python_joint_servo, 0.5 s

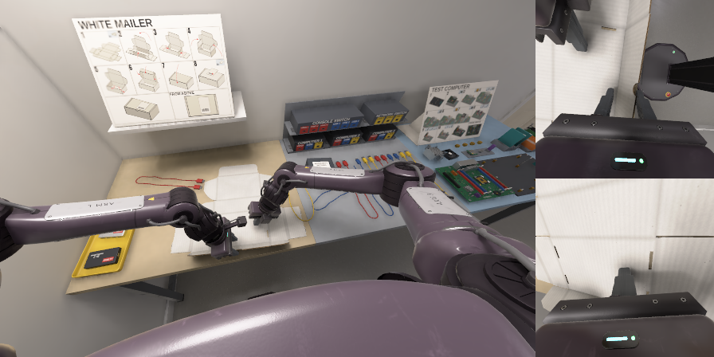R joints 60 35 -89 93 -56 -14 141, 439 -41 16, 3 35 -94, -4 -94 -35, 0. L joints 80 37 -112 115 -53 -13 69, 349 52 56, -2 -26 -97, -100 4 1, 39. Torso joints 834. Base. Camera 127 -17 688, 61 -14 -78, -22 -98 0
right.servo_j([1.050, 0.612, -1.555, 1.626, -0.977, -0.237, 2.456])
right.gripper.move(0.000)
left.servo_j([1.403, 0.642, -1.946, 2.002, -0.927, -0.228, 1.212])
left.gripper.move(0.039)
torso.move(0.834)
base.move(0.000, 0.000, 0.000)

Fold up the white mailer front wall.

right.servo_j([1.041, 0.604, -1.564, 1.611, -0.976, -0.231, 2.448])
right.gripper.move(0.003)
left.servo_j([1.406, 0.638, -1.946, 1.999, -0.929, -0.236, 1.209])
left.gripper.move(0.034)
